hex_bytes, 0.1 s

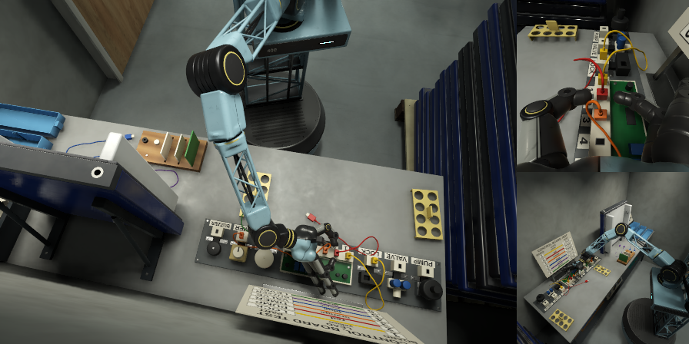R 225 1063 128, 85 50 -16, -19 0 -98, 34, tips 0 -30 158, 30 125 157, 0 27 160, -30 125 157. Base. Camera 1140, -3 93 37, 100 3 0

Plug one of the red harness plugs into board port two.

7FF7F380C7E6826804C6C800800800800800800800800800800800800800800800
